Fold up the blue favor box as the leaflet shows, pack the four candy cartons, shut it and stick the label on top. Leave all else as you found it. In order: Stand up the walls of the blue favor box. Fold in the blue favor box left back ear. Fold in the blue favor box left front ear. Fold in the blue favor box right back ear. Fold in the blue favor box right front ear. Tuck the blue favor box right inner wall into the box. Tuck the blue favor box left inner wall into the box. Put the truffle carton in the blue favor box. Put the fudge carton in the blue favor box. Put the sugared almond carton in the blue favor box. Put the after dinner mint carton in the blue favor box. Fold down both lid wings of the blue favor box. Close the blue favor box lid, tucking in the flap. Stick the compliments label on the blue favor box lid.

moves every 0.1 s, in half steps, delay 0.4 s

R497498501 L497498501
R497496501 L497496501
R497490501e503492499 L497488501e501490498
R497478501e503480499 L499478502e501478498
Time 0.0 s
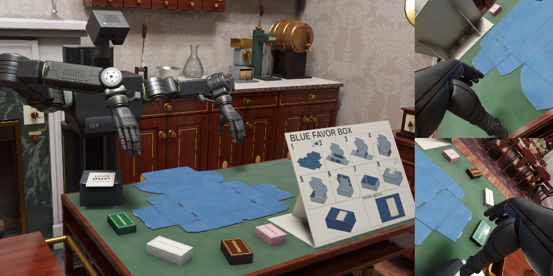C515 R444596573500600500554500416081t513490603i518589604m503590605r489590602l476588586e355548597 L519607660500600500446500584081t513510603i518411604m503410605r489410602l476412586e515574755

R497466501e501468498 L499466502e501466498
R497454501e501456498 L499454502e501452498
R497444501e503446499 L497444501e501444498
R499432502e502440501 L497432501e501438498
R499428502e502438501 L497428501e501436496
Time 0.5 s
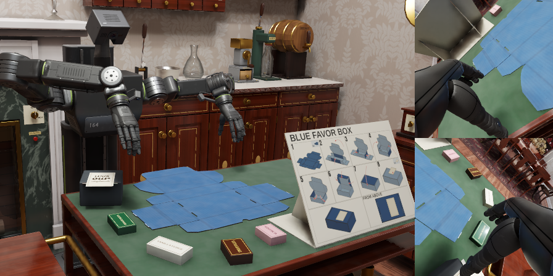C515 R444594573500600500554500416081t513490603i518589604m503590605r489590602l476588586e355546597 L519606660500600500446500584081t513510603i518411604m503410605r489410602l476412586e515573755

R499428502e502438501 L497428501e502436497
R497434501e502438501 L497434501e501436498
R497438501e500440500 L497438501e501438498
R497440501e500442500 L497438501e501438498
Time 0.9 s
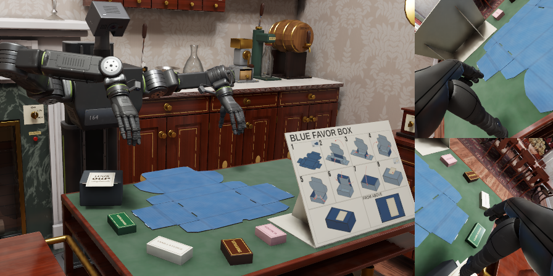C515 R444586573500600500554500416081t513490603i518589604m503590605r489590602l476588586e355539597 L519598660500600500446500584081t513510603i518411604m503410605r489410602l476412586e515565755

R496442502e501444498 L497440501e501442498
R496442502e501442498 L497440501e501440498
R497440501e501440498 L499440502e501438498
R497438501e503438499 L499438502e500436500
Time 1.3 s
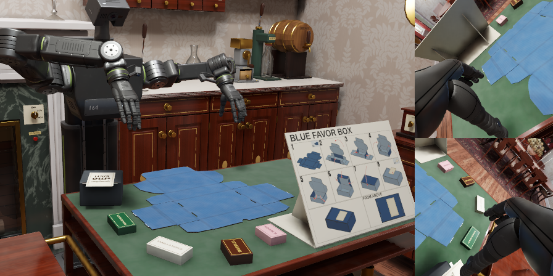C515 R444576573500600500554500416081t513490603i518589604m503590605r489590602l476588586e355529597 L519588660500600500446500584081t513510603i518411604m503410605r489410602l476412586e515555755

R497436501e503438499 L499436502e501436498
R497436501e503438499 L496436502e501436498
R497434501e502438501 L496434502e501436498
R497438501e503442499 L497438501e501438498
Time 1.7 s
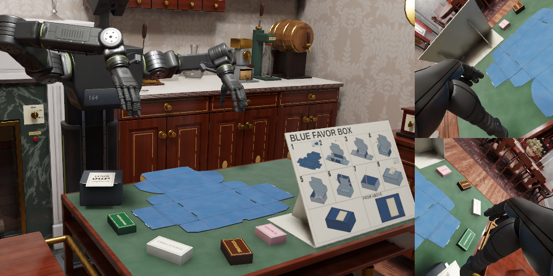C515 R444567573500600500554500416081t513490603i518589604m503590605r489590602l476588586e355520597 L519578660500600500446500584081t513510603i518411604m503410605r489410602l476412586e515546755

R497440501e503444499 L497440501e501440498
R496444502e501444498 L497442501e501442498
R497440501e503442499 L497438501e501438498
R496440502e503442499 L497438501e501438498
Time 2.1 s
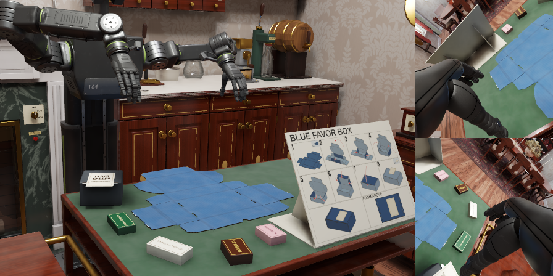C515 R444557573500600500554500416081t513490603i518589604m503590605r489590602l476588586e355510597 L519569660500600500446500584081t513510603i518411604m503410605r489410602l476412586e515536755

R497440501e503442499 L497438501e501440498
R498440503e503442499 L497440501e501440498
R497442501e503442499 L497444501e501440498
R497448501e501446498 L497448501e500442500
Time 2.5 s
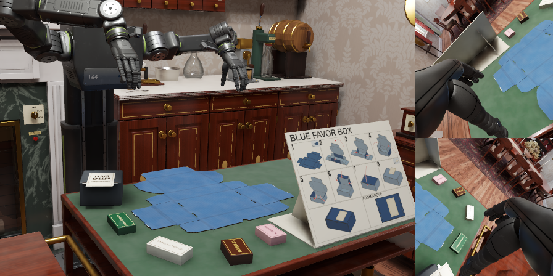C515 R444548573500600500554500416081t513490603i518589604m503590605r489590602l476588586e355501597 L519559660500600500446500584081t513510603i518411604m503410605r489410602l476412586e515527755

R497458501e502452497 L496458502e500448500
R497470501e502466497 L496468502e500462500
hold
hold
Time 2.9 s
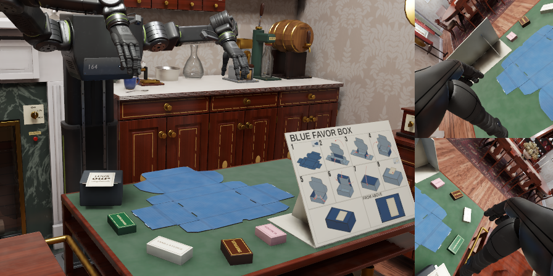C515 R444538573500600500554500416081t513490603i518589604m503590605r489590602l476588586e355491597 L519550660500600500446500584081t513510603i518411604m503410605r489410602l476412586e515518755

hold
hold
hold
B498503496
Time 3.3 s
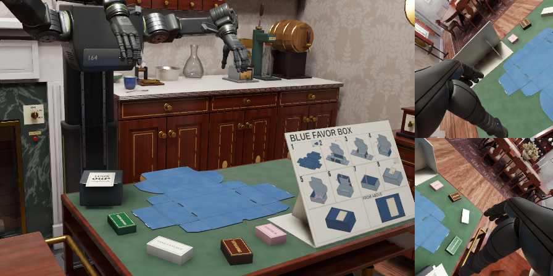C515 R444533573500600500554500416081t513490603i518589604m503590605r489590602l476588586e355485596 L519545660500600500446500584081t513510603i518411604m503410605r489410602l476412586e515511755

B496508488
B493515478
B490522470
B487528461
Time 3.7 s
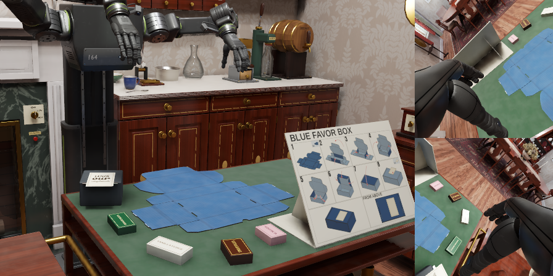C515 R444533573500600500554500416081t513490603i518589604m503590605r489590602l476588586e355485596 L519545660500600500446500584081t513510603i518411604m503410605r489410602l476412586e515511755

B485534453
B482539445
B480544439
B479548432
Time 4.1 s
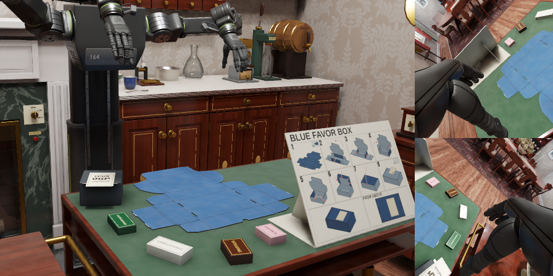C515 R438533576500600500548500412081t513490603i518589604m503590605r489590602l476588586e352485604 L519544658500600500452500588081t513510603i518411604m503410605r489410602l476412586e521511753

B478553427
B477556422
B476559419
B475561416
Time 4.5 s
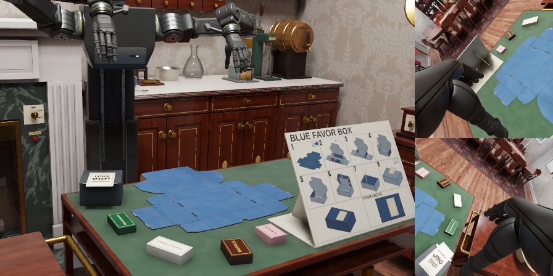C515 R426533585500600500533500406081t513490603i518589604m503590605r489590602l476588586e346485625 L519544653500600500467500594081t513510603i518411604m503410605r489410602l476412586e535511747

B474562414
R501498503 B474563413
B474563414
B475562415
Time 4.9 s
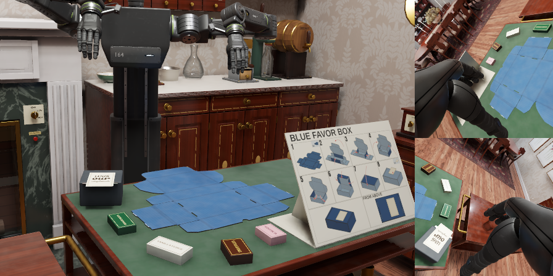C515 R413533601500600500511500401081t513490603i518589604m503590605r489590602l476588586e343485657 L519544646500600500489500599081t513510603i518411604m503410605r489410602l476412586e555511734

B475559417
B476557420
B477554424
B479551429
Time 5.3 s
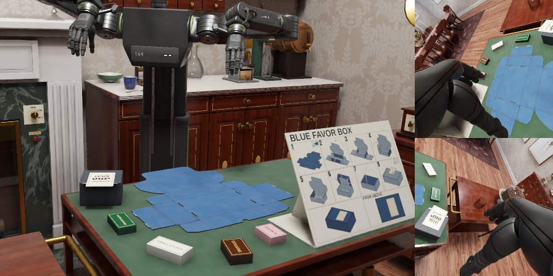C515 R403533621500600500486500401081t513490603i518589604m503590605r489590602l476588586e349485692 L516544638500600500514500599081t513510603i518411604m503410605r489410602l476412586e573511715

B480547435
B481542442
B483537449
B486531457
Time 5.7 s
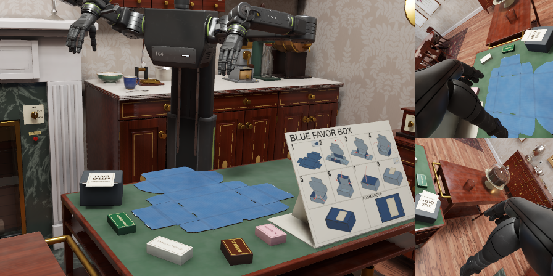C515 R398533641500600500464500407081t513490603i518589604m503590605r489590602l476588586e362485723 L512544632500600500536500593081t513510603i518411604m503410605r489410602l476412586e585511693

B489525465
B491518474
B494512483
B497506492
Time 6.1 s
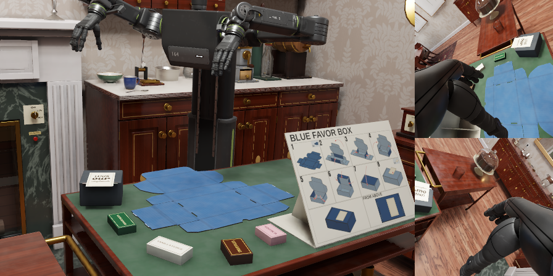C515 R398533655500600500449500414081t513490603i518589604m503590605r489590602l476588586e376485744 L509544628500600500551500586081t513510603i518411604m503410605r489410602l476412586e591511676

hold
hold
hold
Lt509494502i500496498m500498500
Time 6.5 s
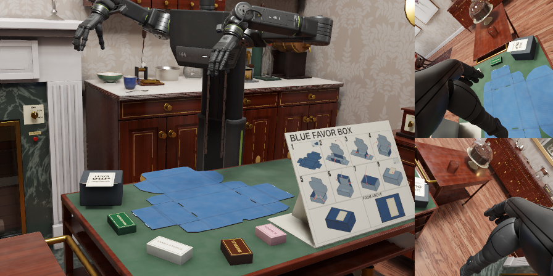C515 R398533662500600500443500418081t513490603i518589604m503590605r489590602l476588586e383485753 L507544627500600500557500582081t513510603i518411604m503410605r489410602l476412586e592511668

Lt536473499i502487494m500491498r500496499l500499499
Lt550447486i503476485m500482495r499490496l497497498
Lt538428469i504474481m500471488r497477487l494490493
Lt501426460i503480483m500474486r496475483l491485487
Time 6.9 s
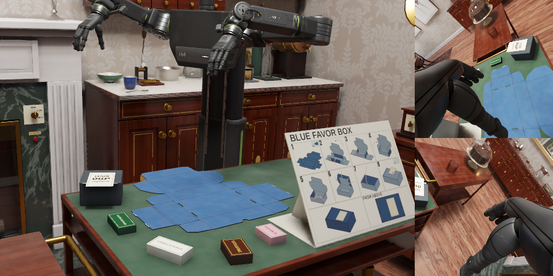C515 R397533662500600500443500418081t513490603i518589604m503590605r489590602l476588586e384485753 L507544627500600500557500582081t513510603i518411604m503410605r489410602l476412586e592511667

Lt486452472i502489489m500483489l493488489
Lt485479488i501497497r499493494
Lt491495499i501501501m500502502r500498498
Lt494503506i501508508m500535516r501515511l499501501
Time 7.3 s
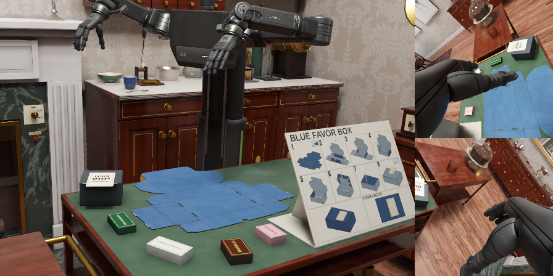C515 R398533662500600500443500418081t513490603i518589604m503590605r489590602l476588586e384485753 L507544627500600500557500582051t568450584i521388590m503385598r488393594l473407583e593511667

Lt491509511i502519514m501578503r503555516l503529514
Lt485515513i502521515m501583469r505583489l511563502
Lt483514509i502513508m501553449r505568454l514565473
Lt486509503i500509504r503533451l507539458
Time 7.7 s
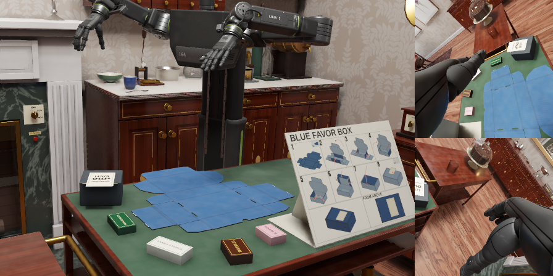C515 R398533662500600500443500418081t513490603i518589604m503590605r489590602l476588586e384485753 L507544627500600500557500582024t550416565i523382585m503377592r486382585l467399574e593511667

Lt493504500i499506502l504510471
Lt497503500m500500495l503499489
Lt499502501i500502501r500499497l501499496
L510504485508486506500
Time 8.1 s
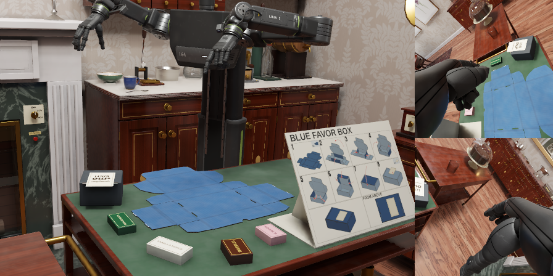C515 R398533662500600500443500418081t513490603i518589604m503590605r489590602l476588586e384485753 L507544627500600500557500582000t532430579i525402600m504466563r491469566l477467567e593511667

L525510464519466511500
L540516442530448516500
L549518429537436521500
L555520424538432522500
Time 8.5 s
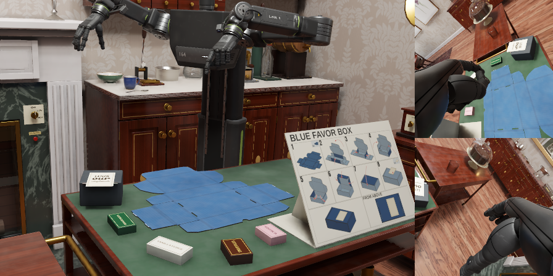C515 R398533662500600500443500418081t513490603i518589604m503590605r489590602l476588586e384485753 L507544627500600500556500583000t527434579i524408602m504466554r492468550l482468546e593511667

L559522422538428522500
L564522422536426522500
L567522425536424522500
L573518426533424523500
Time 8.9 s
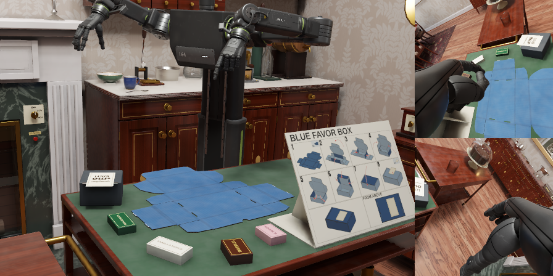C515 R398533662500600500443500418081t513490603i518589604m503590605r489590602l476588586e384485753 L512547618489598515533489594000t527434579i524408602m504466554r492468549l482468546e593512668

L578514430533424523500
L584506432531424522500
L587498434528422522500
L592492437527422521500
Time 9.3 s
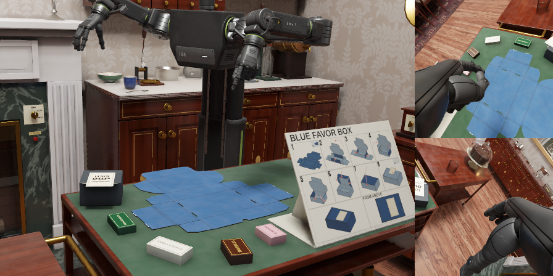C515 R398533662500600500443500418081t513490603i518589604m503590605r489590602l476588586e384485753 L521550606469591527498471596000t527434579i524408602m504466554r492468549l482468546e592512667

L594486441526420523500
L599486445524420522500
L603486450524420522500
L608488453522420520500
